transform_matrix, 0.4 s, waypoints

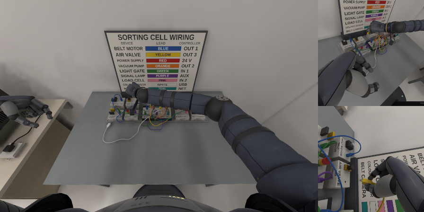R 647 150 982, 59 -8 -81, 45 86 24, 0, tips 16 39 124, 15 62 126, 6 45 63, -11 43 56, -22 42 51. L 341 410 1157, -41 -64 -65, -91 35 23, 16, tips 15 -25 124, 15 -68 125, 7 -43 74, -10 -40 66, -22 -39 59. Base. Head 0 50. Camera 127 1 1495, 64 0 -77, 0 -100 0
right matrix: -0.676 0.445 0.587 0.647 0.501 0.862 -0.078 0.150 -0.541 0.241 -0.806 0.982; gripper: 0.000; thumb: 0.016 0.039 0.124; index: 0.015 0.062 0.126; middle: 0.006 0.045 0.063; ring: -0.011 0.043 0.056; little: -0.022 0.042 0.051
left matrix: -0.086 -0.908 -0.411 0.341 -0.685 0.354 -0.637 0.410 0.723 0.227 -0.652 1.157; gripper: 0.016; thumb: 0.015 -0.025 0.124; index: 0.015 -0.068 0.125; middle: 0.007 -0.043 0.074; ring: -0.010 -0.040 0.066; little: -0.022 -0.039 0.059
base: 0.000 0.000 0.000
head: 0.000 0.881

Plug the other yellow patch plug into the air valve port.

right matrix: -0.611 0.206 0.764 0.685 0.184 0.976 -0.115 0.164 -0.770 0.070 -0.634 0.961; thumb: 0.017 0.053 0.119; index: 0.018 0.045 0.120; middle: 0.006 0.044 0.064; ring: -0.010 0.043 0.056; little: -0.021 0.041 0.052
left matrix: -0.086 -0.908 -0.411 0.341 -0.685 0.354 -0.637 0.410 0.723 0.226 -0.652 1.157; little: -0.021 -0.039 0.058
base: 0.000 0.000 -0.001
